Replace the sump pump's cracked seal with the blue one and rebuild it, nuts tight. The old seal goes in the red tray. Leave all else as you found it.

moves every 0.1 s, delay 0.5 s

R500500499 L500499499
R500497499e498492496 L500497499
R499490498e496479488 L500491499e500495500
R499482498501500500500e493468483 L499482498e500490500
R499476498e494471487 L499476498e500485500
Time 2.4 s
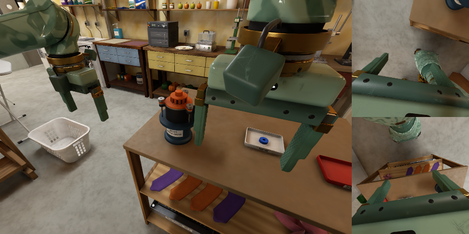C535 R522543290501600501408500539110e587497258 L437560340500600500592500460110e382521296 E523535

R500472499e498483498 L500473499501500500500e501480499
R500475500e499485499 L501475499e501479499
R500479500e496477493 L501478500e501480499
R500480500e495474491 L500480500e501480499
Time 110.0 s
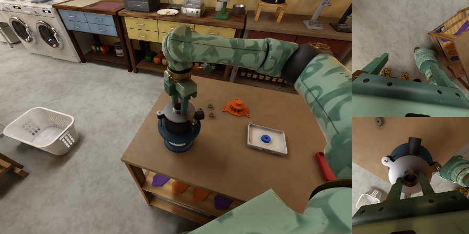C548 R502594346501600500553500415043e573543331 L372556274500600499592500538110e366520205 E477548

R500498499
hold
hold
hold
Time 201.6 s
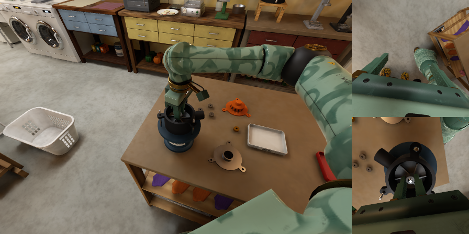C548 R502604346501600501453501412020e573545330 L372555274500600499592500538110e366520205 E477548

hold
hold
hold
R501497499
R501495499
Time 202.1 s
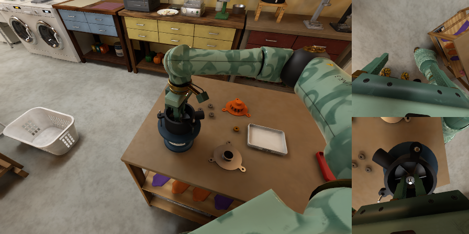C548 R502605346501600501453501412020e573546330 L372555274500600500592500538110e366520205 E477548

R500488499
R500479500
R501470500500499500500
R502464499500497500500
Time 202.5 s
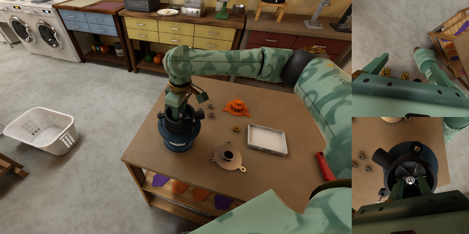C548 R502606346501600501453501412036e573546330 L372555274500600499592500538110e366520205 E477548

R506465500500492500500e504484499
R513471502500486500500e510490497
R524482504500480500500e520498494
R535495506500476500500
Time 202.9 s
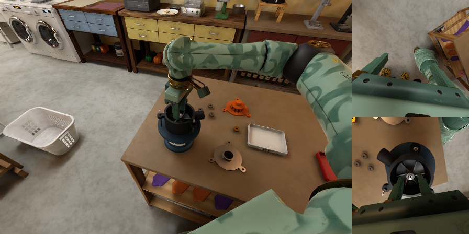C548 R503599346501600501453501412036e573543330 L372555274500600499592500538110e366520205 E477548

R545506508500474500500
R552513509500475499500
R554519509500477499500
R552524509500478500500
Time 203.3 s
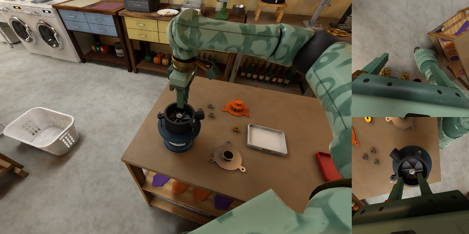C548 R506586346501600501467501406036e576537330 L372556274501600499592500538110e367520205 E477548

R551527510500479500500
R550529509500480500500
R548533508500480500500
R545536508501480499500
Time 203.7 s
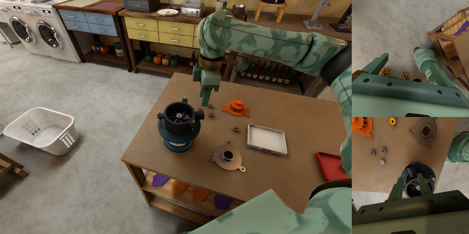C548 R526589350501600501503501400036e591541324 L372556274501600499592500538110e366520205 E477548

R541540508501479499500
R536543507501478500500
R529543506501479500500
R521539504501481500500
